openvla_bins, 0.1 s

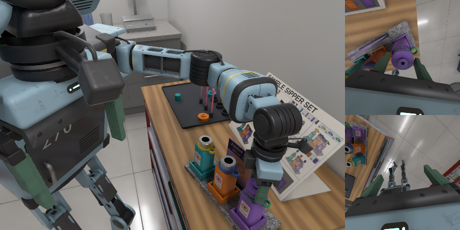R -108 55 274, 3 82 57, -48 51 -71, 110. L 220 187 567, 2 83 55, -17 55 -82, 64. Base. Camera 658, -2 -82 -57

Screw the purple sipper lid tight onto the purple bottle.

128 128 128 128 128 128 255 129 128 128 127 124 125 54 128 128 128
